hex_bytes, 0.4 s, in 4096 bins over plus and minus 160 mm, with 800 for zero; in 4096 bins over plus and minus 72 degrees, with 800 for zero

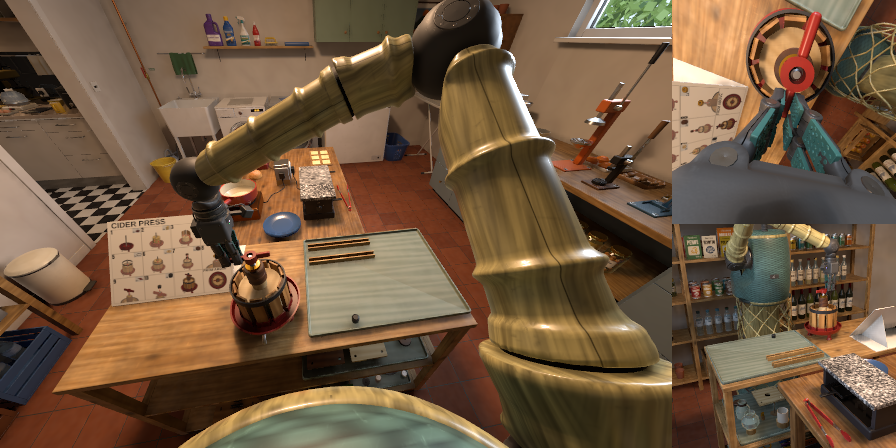R -277 450 397, 0 100 -1, 25 -1 -97, 10. Base. Head -8 40. Camera 738, 0 64 77, 100 0 0

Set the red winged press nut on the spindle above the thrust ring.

8177618088007FC9C5FFF800800800800800
